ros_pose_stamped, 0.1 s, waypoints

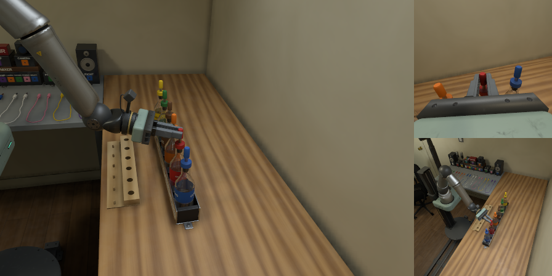R 663 -147 222, 96 -22 -17, -23 -97 0, 15. Base. Camera 516 -839 655, 27 80 -53, 96 -27 9
pose: {position: {x: 0.6630, y: -0.1467, z: 0.2220}, orientation: {x: 0.760, y: -0.088, z: 0.640, w: 0.073}}
gripper: {position: 0.0151}
base: {forward: 0.0000, left: 0.0000, turn_left: 0.000}

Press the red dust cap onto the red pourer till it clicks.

pose: {position: {x: 0.6628, y: -0.1470, z: 0.2196}, orientation: {x: 0.760, y: -0.091, z: 0.638, w: 0.077}}
gripper: {position: 0.0214}
base: {forward: 0.0000, left: 0.0001, turn_left: 0.000}
